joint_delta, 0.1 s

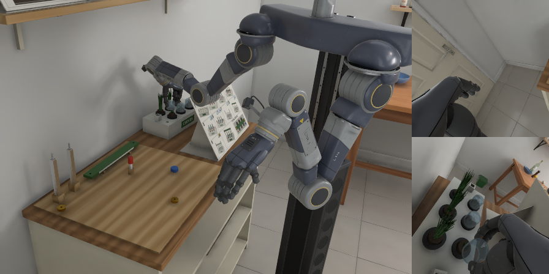R joints 80 49 -3 45 -35 -93 86, 69 -754 158, 1 0 -100, -98 -22 -1, 35, tips 15 21 125, 24 72 126, 6 70 125, -10 42 58, -22 42 53. L joints -13 26 1 126 -8 -115 5, 428 144 325, 0 0 -100, -100 0 0, 96, tips 15 12 123, 21 -106 124, 4 -106 125, -13 -107 122, -28 -104 102. Torso joints 776. Base. Camera 959 704 835, -54 -71 -45, -81 58 5

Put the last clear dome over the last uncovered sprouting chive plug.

R513530508439493519533485t501507499i499496499m500496499r500500500l500500500 L501500501499501501499500 B500500500
